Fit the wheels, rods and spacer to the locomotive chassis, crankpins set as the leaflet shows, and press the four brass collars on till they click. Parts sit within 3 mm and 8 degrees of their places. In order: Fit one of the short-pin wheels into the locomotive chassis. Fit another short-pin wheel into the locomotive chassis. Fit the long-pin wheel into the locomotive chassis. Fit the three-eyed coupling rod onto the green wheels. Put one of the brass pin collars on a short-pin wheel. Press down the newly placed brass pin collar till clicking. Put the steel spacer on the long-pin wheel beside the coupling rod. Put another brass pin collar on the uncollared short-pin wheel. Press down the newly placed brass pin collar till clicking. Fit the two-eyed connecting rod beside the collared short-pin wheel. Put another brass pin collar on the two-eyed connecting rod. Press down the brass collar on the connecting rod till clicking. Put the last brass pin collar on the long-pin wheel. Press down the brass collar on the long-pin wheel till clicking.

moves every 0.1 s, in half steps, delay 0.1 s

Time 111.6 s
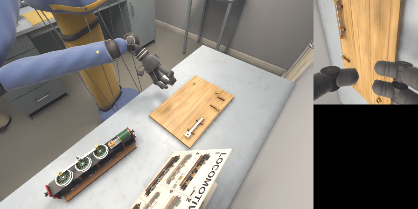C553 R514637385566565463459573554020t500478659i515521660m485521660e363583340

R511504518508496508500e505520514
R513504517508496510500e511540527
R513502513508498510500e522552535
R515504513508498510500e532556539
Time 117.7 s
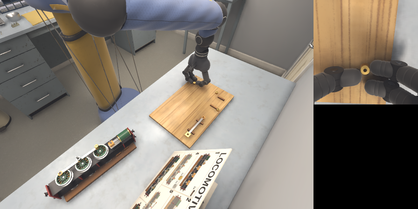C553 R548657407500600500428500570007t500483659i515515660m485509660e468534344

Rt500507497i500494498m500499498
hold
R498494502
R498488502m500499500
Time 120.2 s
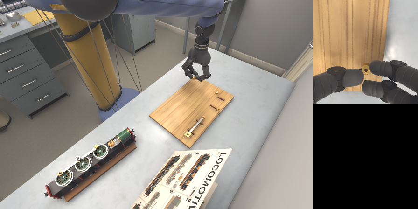C553 R545645404500600500428500570002t500486659i515514661m485506658e466522340

R427464443e424466450
R417474436e411480448
R415484434
R415486434500502500500
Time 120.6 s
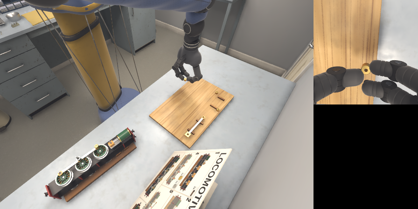C553 R530637393501600500428500570002t500486659i515514661m485506658e450512330

R415486434498502500500
R415488434498502500500
R415488434e394490467
R415488432500502500500e391488471
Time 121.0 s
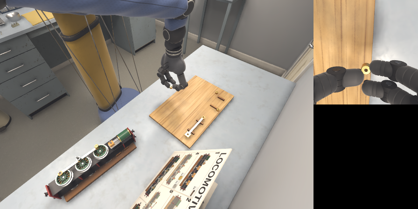C553 R512635378501600500429501570002t500486659i515514661m485506658e428511320

R415488432e387492475
R413490432498502500500e385492479
R415486434498502500500
R415486434
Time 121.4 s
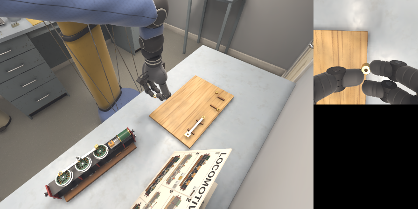C553 R494633363502600499430502571002t500486659i515514661m485506658e404508315

R413488434500502500500
R413488432498504500500
R413488432
R415488434498502500500
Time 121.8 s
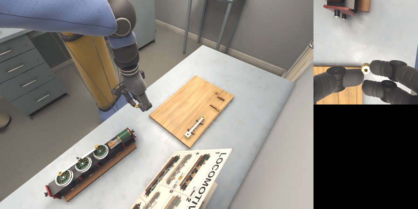C553 R475631348503600499431503572002t500486659i515514661m485506658e378507314

R415488434
R415486434498502500500
R415486434
R415488432498502500500
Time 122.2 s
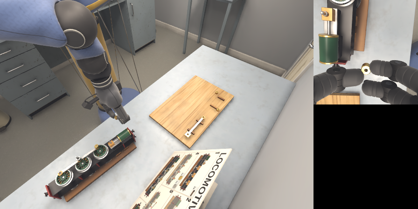C553 R457629333503600498432503573002t500486659i515514661m485506658e354507317

R415488432
R415486432498502500500
R419486430498502500500
R422486424
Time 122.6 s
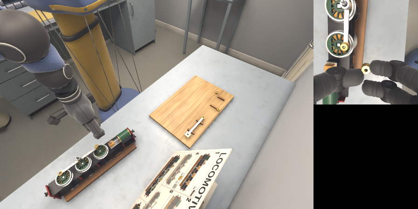C553 R439626318503600498433504574002t500486659i515514661m485506658e334507324

R430488419498502500500e443502529
R444490417e463506520
R458494418
R471508429
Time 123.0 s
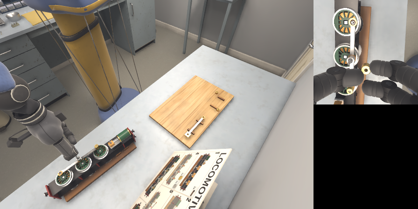C553 R424625300503600497434504575002t500486659i515514661m485506658e321507330

R477522447
R485526469
R489524486
R494512498
